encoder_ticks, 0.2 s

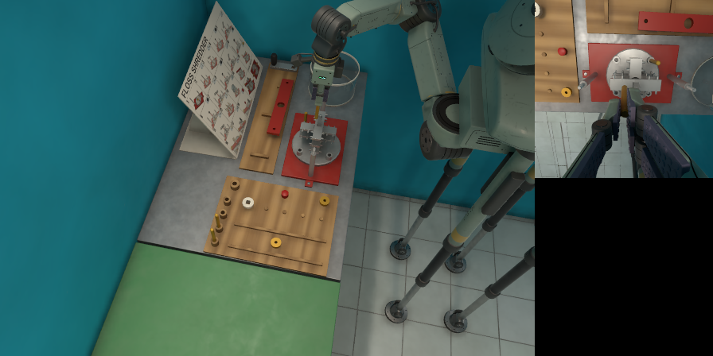R joints 72 114 -58 114 -54 106 53, 577 -37 1065, 1 0 -100, 2 -100 0, 7. Torso joints 609. Base. Camera 534 832 2009, 11 -52 -84, -98 -21 0
2867,3340,1392,3348,1428,3254,2651,7,609,0,0,2048

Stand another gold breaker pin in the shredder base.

2933,3318,1423,3377,1440,3276,2627,0,608,0,0,2048
